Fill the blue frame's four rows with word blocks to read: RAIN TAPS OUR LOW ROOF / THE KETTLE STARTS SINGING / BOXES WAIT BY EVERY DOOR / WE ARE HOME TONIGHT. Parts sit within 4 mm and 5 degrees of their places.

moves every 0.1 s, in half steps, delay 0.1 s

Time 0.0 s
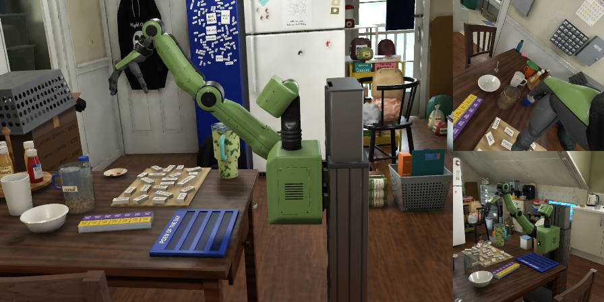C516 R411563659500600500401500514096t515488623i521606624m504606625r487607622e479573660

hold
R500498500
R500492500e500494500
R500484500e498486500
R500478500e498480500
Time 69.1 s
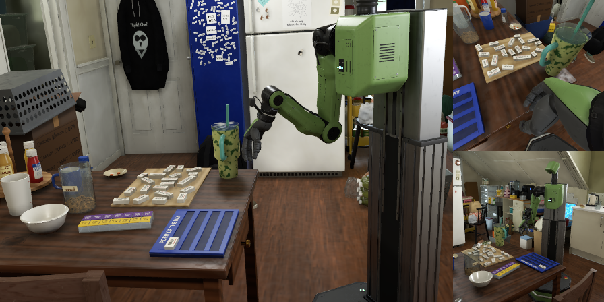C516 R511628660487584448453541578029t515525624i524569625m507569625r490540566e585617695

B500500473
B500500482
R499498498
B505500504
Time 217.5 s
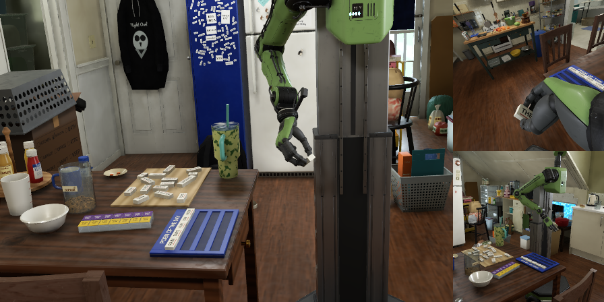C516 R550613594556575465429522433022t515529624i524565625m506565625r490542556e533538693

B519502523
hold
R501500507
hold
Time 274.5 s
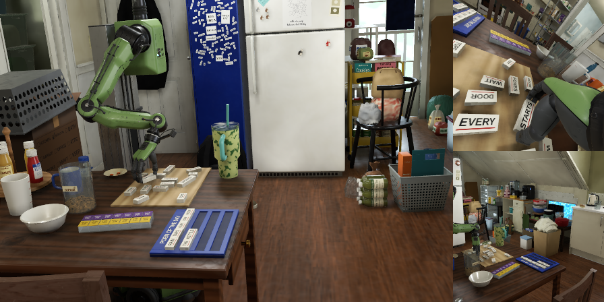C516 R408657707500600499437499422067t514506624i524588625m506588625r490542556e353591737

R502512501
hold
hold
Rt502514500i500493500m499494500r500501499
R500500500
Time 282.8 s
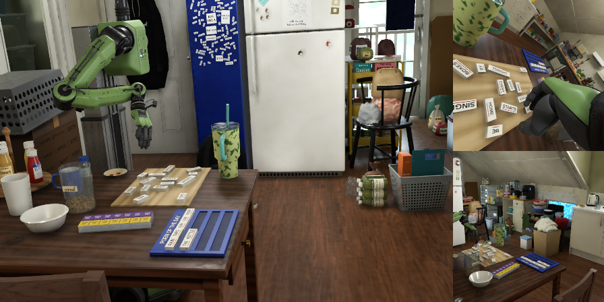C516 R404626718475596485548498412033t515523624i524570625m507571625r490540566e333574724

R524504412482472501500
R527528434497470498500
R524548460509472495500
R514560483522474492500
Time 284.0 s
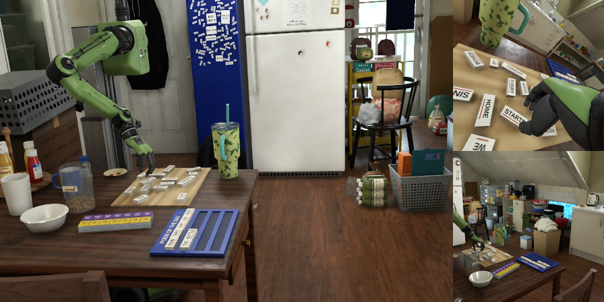C516 R407649704493600501578507437033t515523624i524570625m507571625r490540566e340547706

hold
R500502503
R502516507499498494500
R504534514500498490500
R506538512500500490500
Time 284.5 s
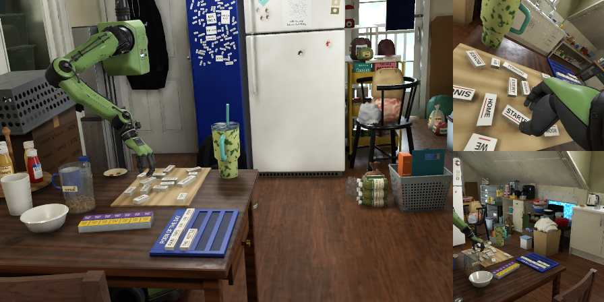C516 R407651705495600501578505438033t515523624i524570625m507571625r490540566e338549708

R504532508498500493500
R503526502
R503522500
R501514498
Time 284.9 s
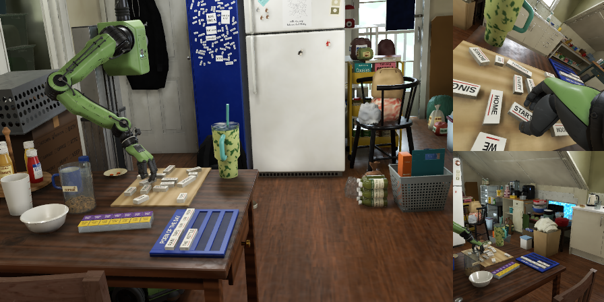C516 R408658707499600501579501438033t515523624i524570625m507571625r490540566e330563719

R500508500
R502504501500500500500
R502502501
R500500500500500500500
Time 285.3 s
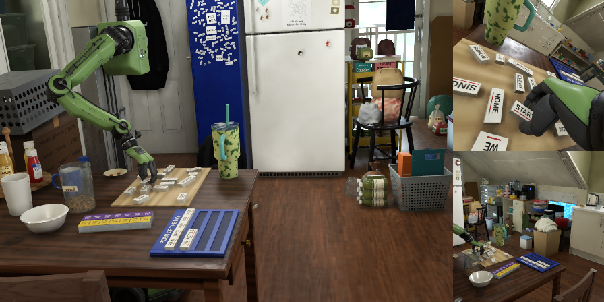C516 R408660707499600500579501438033t515523624i524570625m507571625r490540566e329566721

hold
Rt500504500i500496500m500496500
Rt500505500i500495500m500495500
Rt500505500i500495500m500495500
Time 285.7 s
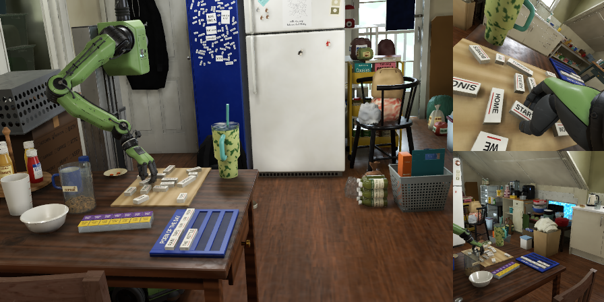C516 R408660707499600500579501438029t515525624i524568625m507568625r490540566e329566721

Rt500505500i500495500m500495500
Rt500501500i500499500m500499500
Rt500505499i500498499m500498499r500500499
Rt501510497i499496498m500496498r500500497
Rt501514496i499494498m499494497
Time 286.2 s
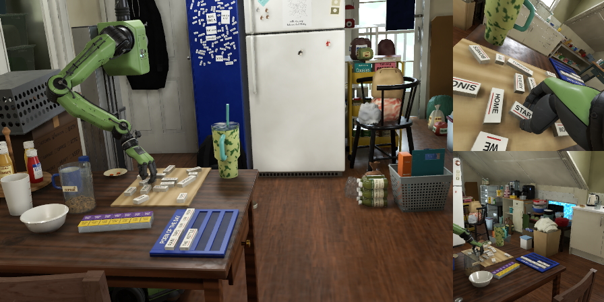C516 R408659707499600500579501438023t515527625i524565625m507565626r490540566e329566721

Rr500500497
R500496500i499493499m500493498r500500497
R500488500r500500497
R500478500502500501500i499493498r500500497
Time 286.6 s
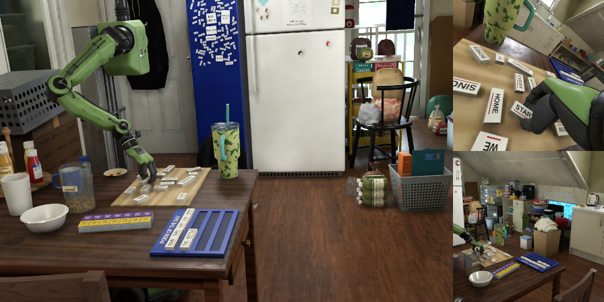C516 R408659707499600500579501438022t515529624i524565625m507565625r490540561e329566721

R502468501502500504500
R500456500501500506500r500501497
R502450501501502508500
R503448502495512509500
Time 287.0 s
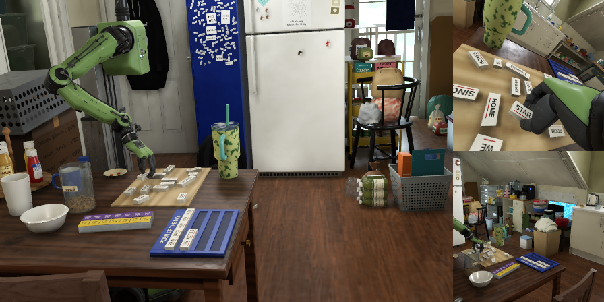C516 R408652707496600501578504438022t515528624i524565625m507565625r490541558e333557714

R502450504488524508500r500501499
R498458509486532502500
R496468515490536497500
R495478522495538493500r500501499
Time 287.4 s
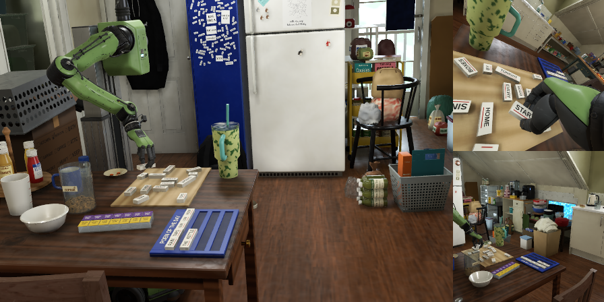C516 R408642708493600495564501423022t515528624i524565625m507565625r490542557e339550708

R500484528498538493500
R506492538503536492500
R510496549508536493500
R515498558512534492500
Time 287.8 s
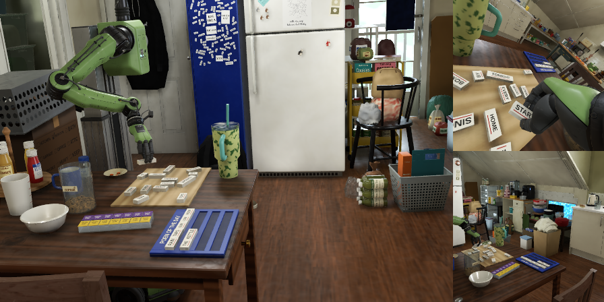C516 R408640715497600498541499409022t515528624i524565625m507565625r490543556e331567720

R524498570517532491500
R532500579522530492500
R540498588526526493500
R546494593527522491500
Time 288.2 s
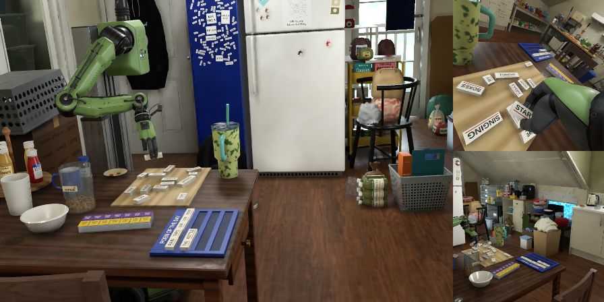C516 R414640729503599510523509403022t515528624i524565625m507565625r490543556e332583734

R551490594529518492500
R553486594529512492500
R556480590529508492500
R556474590529506490500
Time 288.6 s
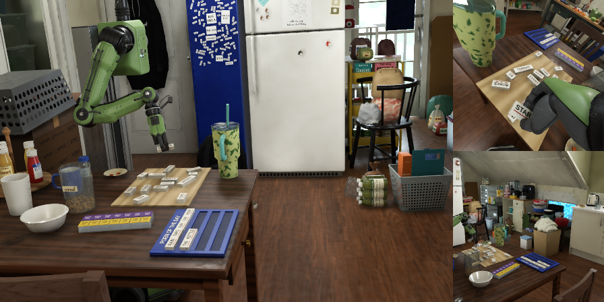C516 R424637749510595529513528405022t515528624i524565625m507565625r490543556e342601756

R554472586527504491500
R544474573523500493500
R535478556518500494500
R519486531
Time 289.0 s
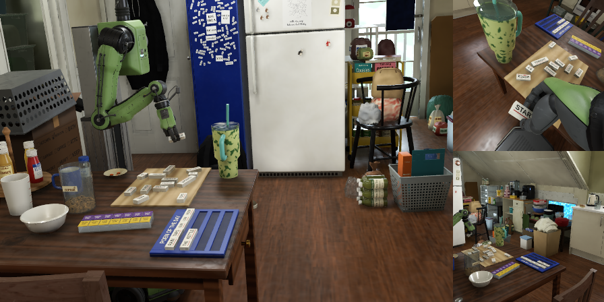C516 R434631765516588545513543411022t515528624i524565625m507565625r490543556e355609773

R507494511504500498500
hold
hold
B502500502
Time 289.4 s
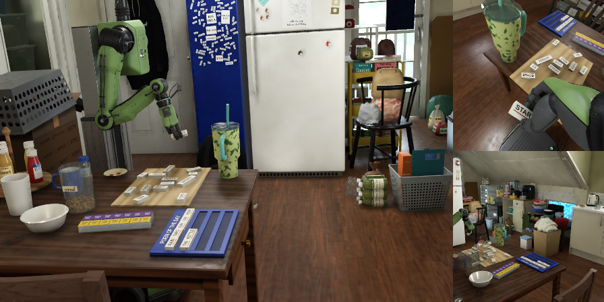C516 R436630768518586548514546412022t515528624i524565625m507565625r490543556e358611777

B509500508
B519500517
B530501526
B539501533
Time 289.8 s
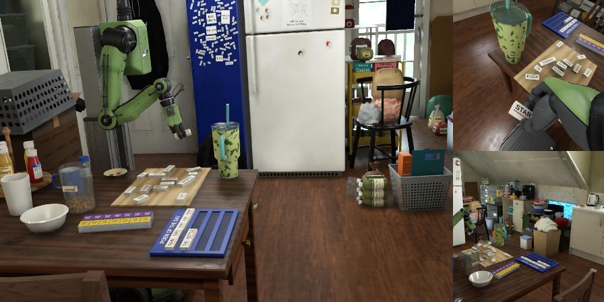C516 R442630769517586548516546413022t515528624i524565625m507565625r490543556e362610776

R504502501 B548502540
B555502546
B562503553
R504500501 B567503557
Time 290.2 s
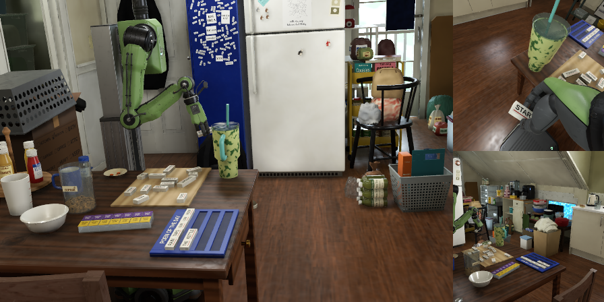C516 R473630776509586550529546416022t515528624i524565625m507565625r490543556e395610772

B570504561
B572504562
B573504562
B572504561
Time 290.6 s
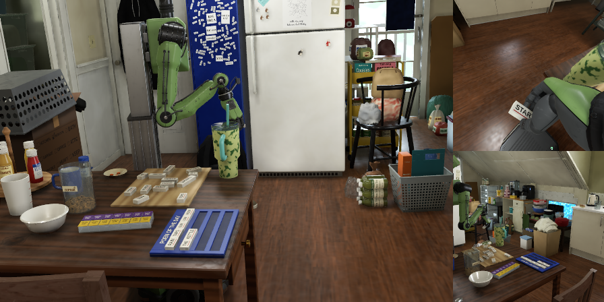C516 R505630789501586551541546421022t515528624i524565625m507565625r490543556e424611773

B569504560
B565504556
B560503550
B552503543
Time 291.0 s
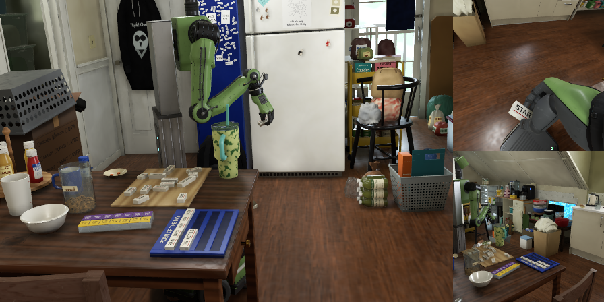C516 R538630809492586551554546429022t515528624i524565625m507565625r490543556e461611779

B544502537
B535502530
B526501521
B516501512
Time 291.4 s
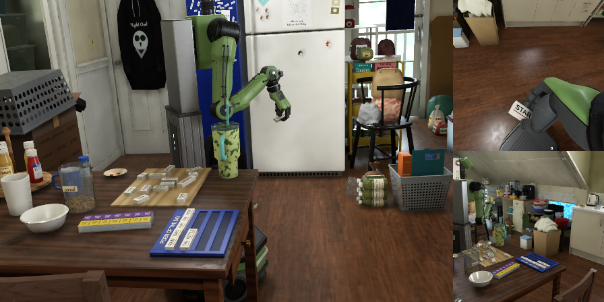C516 R556630824487586549561546435022t515528624i524565625m507565625r490543556e484611787

hold
R495500497 B504501497
B507501491
R500500500 B514500483
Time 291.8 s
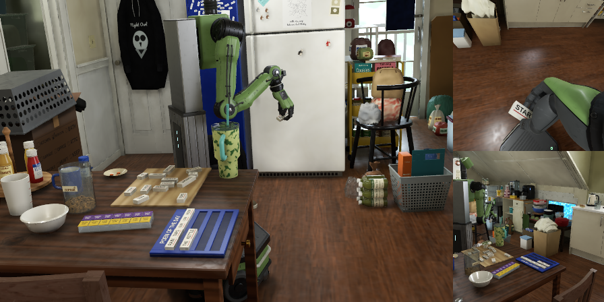C516 R558630825488586550561546435022t515528624i524565625m507565625r490543556e489610788

Ri500495499m499493497 B520500474
R504500501 B526500466
B530499458
B535499449
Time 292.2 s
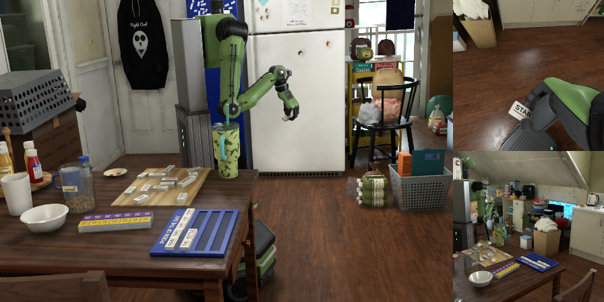C516 R567630821491586550556546431022t515528624i524565625m506565625r490543556e495610790

B540498443
B544498438
B548497432
B553496427
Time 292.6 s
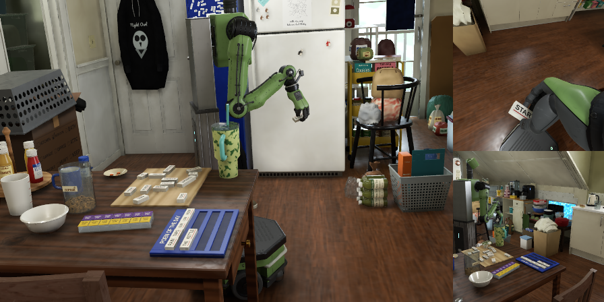C516 R578630813498586551546546424022t515528624i524565625m506565625r490543556e501610791

R499500498 B556495423
B559495420
B562495418
B565494416
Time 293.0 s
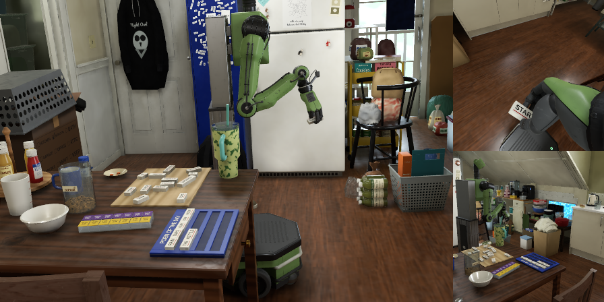C516 R593630796509586550528546416022t515528624i524565625m506565625r490543556e513610792

B566494413
B568493412
B569493412
B569493412
